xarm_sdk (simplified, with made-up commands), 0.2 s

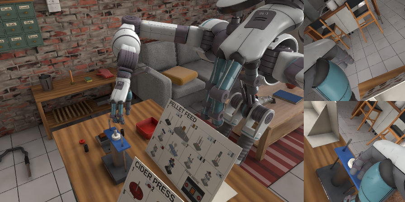R 712 -20 233, 0 1 -100, 78 62 0, 49, tips 22 23 153, 34 93 155, 9 93 154. L 678 524 576, 0 0 -100, -98 -19 0, 119, tips 21 14 152, 30 -130 154, 6 -130 154. Base. Camera 989 773 793, -40 -76 -51, -87 48 -3
right.set_servo_cartesian([712.2, -20.0, 232.8, 179.8, -0.4, 128.4])
right.set_gripper_position(352)
right.move_thumb(21.5, 23.1, 153.1)
right.move_index(33.7, 93.0, 154.6)
right.move_middle(9.3, 92.5, 154.2)
left.set_servo_cartesian([678.3, 524.0, 576.3, -179.8, -0.1, -78.8])
left.set_gripper_position(850)
left.move_thumb(21.5, 13.7, 151.9)
left.move_index(29.9, -129.6, 153.6)
left.move_middle(5.8, -130.1, 154.5)
base.move(0.0, 0.0, 0.0)

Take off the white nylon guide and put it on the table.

right.set_servo_cartesian([736.5, 17.8, 251.8, 179.8, -0.4, 136.9])
right.set_gripper_position(351)
right.move_thumb(21.3, 22.8, 153.1)
right.move_middle(9.2, 91.9, 154.2)
left.set_servo_cartesian([678.7, 523.8, 576.3, -179.8, -0.2, -78.8])
